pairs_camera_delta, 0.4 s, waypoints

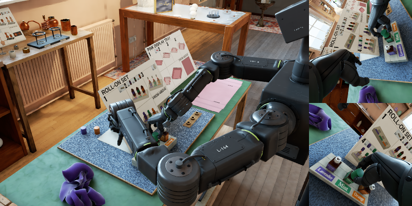R 4 131 1133, -1 85 52, -82 -30 48, 21, tips 12 22 104, 20 55 105, 5 55 106, -8 34 49, -18 33 44. L -125 125 998, -22 84 50, 5 52 -85, 27, tips 12 -12 104, 12 -67 105, 5 -37 62, -8 -34 55, -18 -33 50. Base. Camera 1678, 0 -85 -52

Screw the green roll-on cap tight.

R: position x=+1 y=+1 z=+1 rotation rx=+0.2 ry=-25.6 rz=-16.3 grip=+12 thumb thumb_x=+1 thumb_y=-7 thumb_z=+0 index index_x=+0 index_y=+8 index_z=+0 middle middle_x=+0 middle_y=+9 middle_z=+0 ring ring_x=+0 ring_y=-1 ring_z=+2 little little_x=+0 little_y=-1 little_z=+1 | L: position x=+0 y=+0 z=+0 grip=-1 thumb thumb_x=+0 thumb_y=+0 thumb_z=+0 index index_x=+0 index_y=+0 index_z=+0 middle middle_x=+0 middle_y=+0 middle_z=+0 ring ring_x=+0 ring_y=-1 ring_z=+0 little little_x=+0 little_y=+0 little_z=+0 | base forward=+0 left=+0 turn_left=+0.0
